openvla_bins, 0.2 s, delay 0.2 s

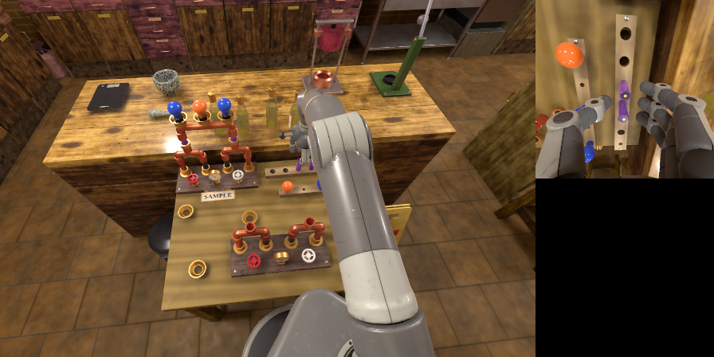R 141 -101 1029, 0 51 86, -10 -85 51, 44, tips 0 -35 176, 30 33 178, 0 33 178, -30 32 178. Base. Head 32 55. Camera 922, 0 -57 -82

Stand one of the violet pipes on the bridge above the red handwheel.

127 130 132 128 128 128 65 128 131 128 128 125 128 128 125 128 128 125 128 128 128 128 128 128
